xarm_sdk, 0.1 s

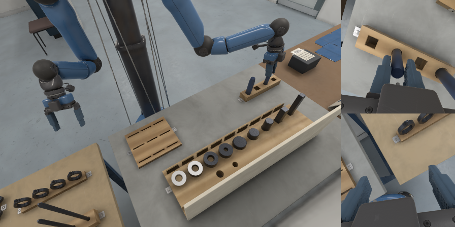R 416 -261 205, 50 0 -87, 0 -100 0, 94. L 238 691 112, 14 10 -99, 57 -82 0, 24. Base. Camera 886 148 760, -62 0 -79, 15 98 -11
right.set_servo_cartesian([415.7, -260.9, 205.0, -180.0, -30.0, -0.1])
right.set_gripper_position(850)
left.set_servo_cartesian([237.7, 690.6, 112.1, -179.8, -9.7, 34.9])
left.set_gripper_position(220)
base.move(0.0, 0.0, 0.0)

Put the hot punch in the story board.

right.set_servo_cartesian([415.6, -261.1, 204.9, -180.0, -30.0, -0.1])
left.set_servo_cartesian([237.8, 690.6, 111.8, -179.8, -9.7, 34.9])
left.set_gripper_position(3)
base.move(0.1, -0.1, 0.0)
